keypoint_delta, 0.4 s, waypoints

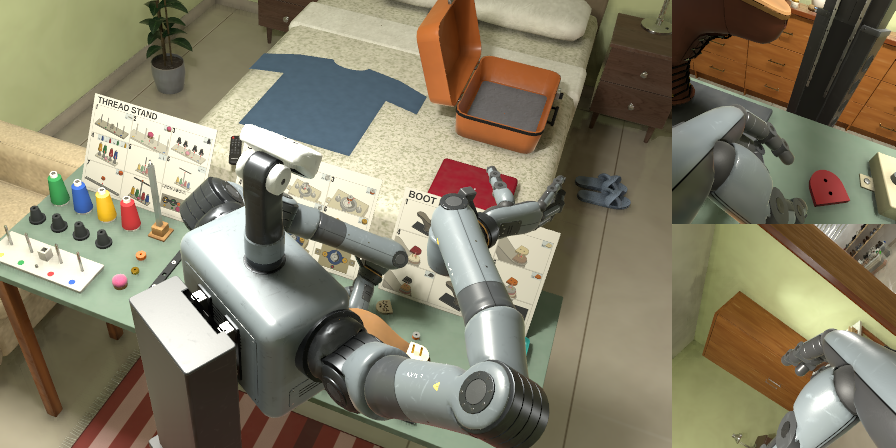R 383 787 972, 25 -4 97, 97 2 -25, 96, tips 17 -13 122, 29 106 123, 6 107 125, -18 107 121. L 65 1428 1169, -74 67 -3, -15 -13 98, 21, tips 17 -20 123, 26 -72 125, 6 -44 75, -13 -40 67. Base. Camera 1498, 4 69 73, 100 -6 0

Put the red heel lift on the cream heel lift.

R500500500 L436540470502499509495498517t500500500i500501499m500500500r500500500 B500500500
